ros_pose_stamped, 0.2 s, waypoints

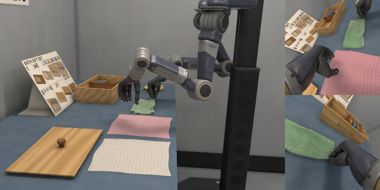R 349 -81 29, 2 4 -100, 97 -25 1, 0, tips 13 42 124, 21 48 125, 4 51 125, -12 47 121, -27 49 109. L 425 273 108, -6 -5 -100, -65 76 0, 44, tips 15 -18 125, 21 -76 125, 4 -76 126, -12 -77 122, -27 -79 109. Base. Camera 262 1563 475, 9 -96 -26, -100 -10 2
right_pose: {position: {x: 0.3494, y: -0.0812, z: 0.0291}, orientation: {x: -0.790, y: -0.613, z: -0.020, w: 0.009}}
right_gripper: {position: 0.0000}
right_thumb: {thumb_x: 0.0129, thumb_y: 0.0423, thumb_z: 0.1244}
right_index: {index_x: 0.0209, index_y: 0.0484, index_z: 0.1250}
right_middle: {middle_x: 0.0038, middle_y: 0.0515, middle_z: 0.1251}
right_ring: {ring_x: -0.0123, ring_y: 0.0472, ring_z: 0.1211}
right_little: {little_x: -0.0271, little_y: 0.0486, little_z: 0.1089}
left_pose: {position: {x: 0.4247, y: 0.2727, z: 0.1081}, orientation: {x: 0.346, y: -0.937, z: 0.015, w: 0.039}}
left_gripper: {position: 0.0437}
left_thumb: {thumb_x: 0.0146, thumb_y: -0.0176, thumb_z: 0.1246}
left_index: {index_x: 0.0213, index_y: -0.0762, index_z: 0.1254}
left_middle: {middle_x: 0.0038, middle_y: -0.0763, middle_z: 0.1255}
left_ring: {ring_x: -0.0125, ring_y: -0.0766, ring_z: 0.1219}
left_little: {little_x: -0.0273, little_y: -0.0788, little_z: 0.1094}
base: {forward: 0.0000, left: 0.0000, turn_left: 0.000}

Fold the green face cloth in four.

right_pose: {position: {x: 0.3512, y: -0.0813, z: 0.0354}, orientation: {x: -0.790, y: -0.613, z: -0.020, w: 0.008}}
right_thumb: {thumb_x: 0.0194, thumb_y: 0.0777, thumb_z: 0.1051}
right_index: {index_x: 0.0188, index_y: 0.0291, index_z: 0.1157}
right_middle: {middle_x: 0.0047, middle_y: 0.0422, middle_z: 0.1205}
right_ring: {ring_x: -0.0123, ring_y: 0.0471, ring_z: 0.1211}
right_little: {little_x: -0.0271, little_y: 0.0485, little_z: 0.1089}
left_pose: {position: {x: 0.4248, y: 0.2727, z: 0.1079}, orientation: {x: 0.346, y: -0.937, z: 0.015, w: 0.039}}
left_gripper: {position: 0.0440}
left_thumb: {thumb_x: 0.0147, thumb_y: -0.0173, thumb_z: 0.1246}
left_index: {index_x: 0.0212, index_y: -0.0763, index_z: 0.1254}
left_middle: {middle_x: 0.0038, middle_y: -0.0764, middle_z: 0.1255}
left_ring: {ring_x: -0.0124, ring_y: -0.0767, ring_z: 0.1218}
left_little: {little_x: -0.0274, little_y: -0.0790, little_z: 0.1094}
base: {forward: 0.0000, left: -0.0003, turn_left: 0.000}
